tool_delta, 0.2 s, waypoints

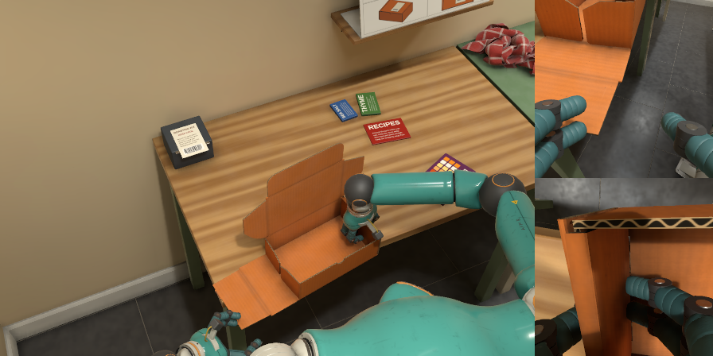R 212 1336 931, 11 98 19, -83 20 -53, 4, tips 0 -13 145, 12 8 146, -12 7 146. L -78 1323 651, 65 49 58, 66 0 -75, 60, tips 0 39 146, 12 -38 146, -12 -38 146. Base. Camera 1364, -2 77 64, 100 2 0

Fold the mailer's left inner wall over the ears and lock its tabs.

R501500502500500500496t500525486i500484493m500487495 L465508511502500497501t500500500i500499500m500500500 B500500500
